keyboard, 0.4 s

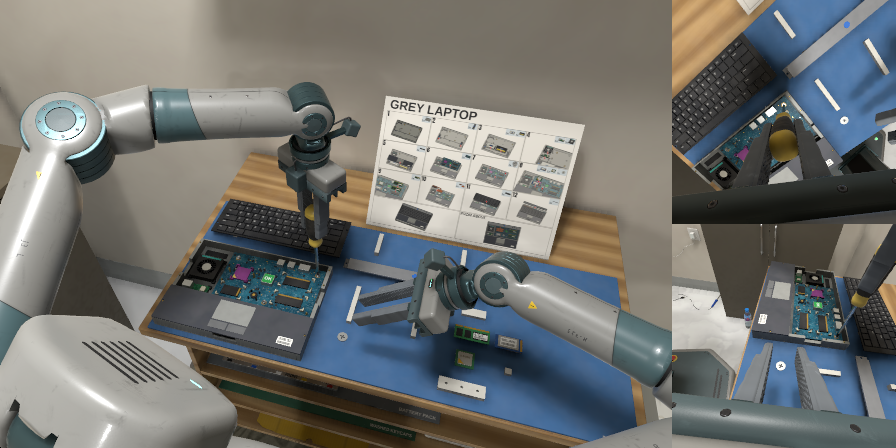R 47 756 521, -76 61 21, 27 1 96, 32. L -45 701 676, 0 100 0, 69 0 -72, 29. Base. Camera 1696, 0 72 70, 100 0 0

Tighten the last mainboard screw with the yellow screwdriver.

L> a1 w3 e39 x9
